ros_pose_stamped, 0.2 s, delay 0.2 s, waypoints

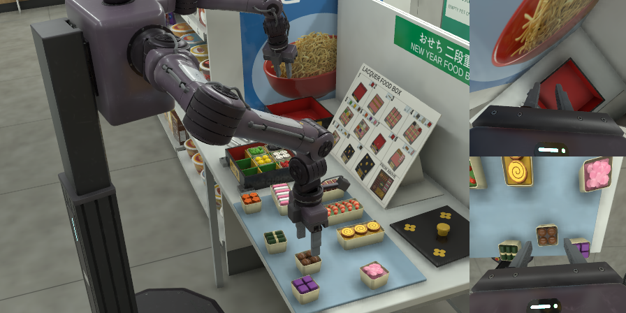R 283 -469 92, 0 0 -100, -13 -99 0, 64. L 696 279 175, 26 19 -95, 57 -82 -1, 30. Base. Camera -360 -1399 980, 39 78 -50, 88 -48 -6
right_pose: {position: {x: 0.2826, y: -0.4689, z: 0.0925}, orientation: {x: 0.998, y: -0.067, z: 0.002, w: 0.000}}
right_gripper: {position: 0.0635}
left_pose: {position: {x: 0.6964, y: 0.2790, z: 0.1751}, orientation: {x: -0.942, y: -0.293, z: -0.157, w: 0.052}}
left_gripper: {position: 0.0302}
base: {forward: 0.0000, left: 0.0000, turn_left: 0.000}

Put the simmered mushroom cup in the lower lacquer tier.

right_pose: {position: {x: 0.2826, y: -0.4689, z: 0.0765}, orientation: {x: 0.998, y: -0.067, z: 0.002, w: 0.000}}
right_gripper: {position: 0.0605}
left_pose: {position: {x: 0.6966, y: 0.2795, z: 0.1749}, orientation: {x: -0.944, y: -0.288, z: -0.155, w: 0.050}}
base: {forward: -0.0001, left: -0.0002, turn_left: 0.000}
